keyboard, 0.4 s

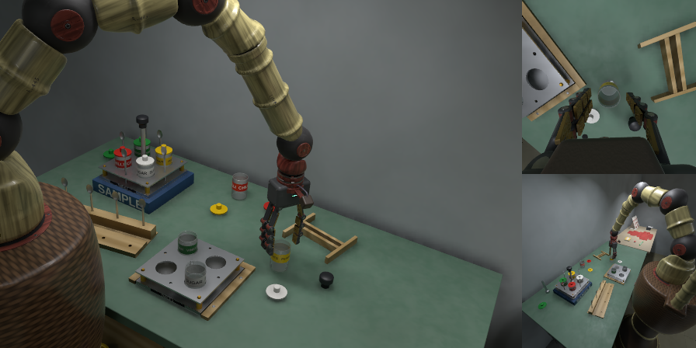R 118 809 1079, 0 100 0, 87 0 49, 72. Base. Camera 896, 4 50 87, 100 -8 0

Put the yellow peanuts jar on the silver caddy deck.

> a1 f17 s1 x28
